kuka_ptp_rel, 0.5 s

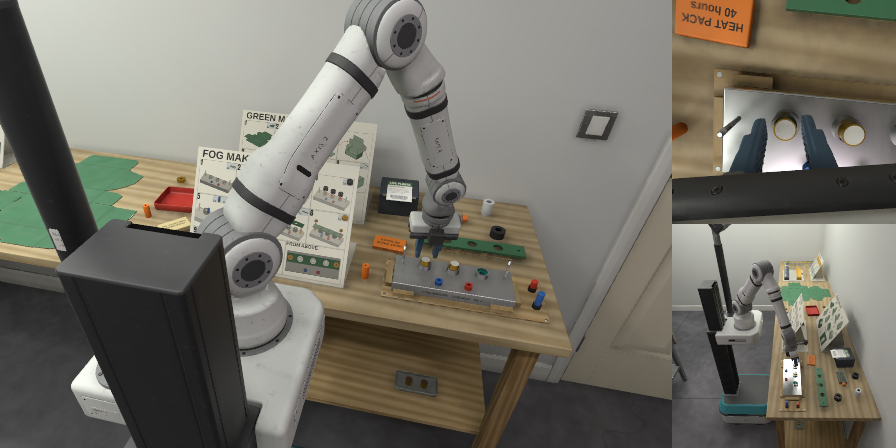R joints 46 35 119 26 22 -81, 424 -322 81, 20 3 -98, 18 -98 0, 33. Torso joints 588. Base. Camera -433 -248 734, 81 15 -57, 20 -98 3

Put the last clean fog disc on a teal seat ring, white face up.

PTP_REL {A1 -11.70, A2 -3.45, A3 -6.11, A4 -14.25, A5 7.00, A6 16.24}
GRIP(43.5)
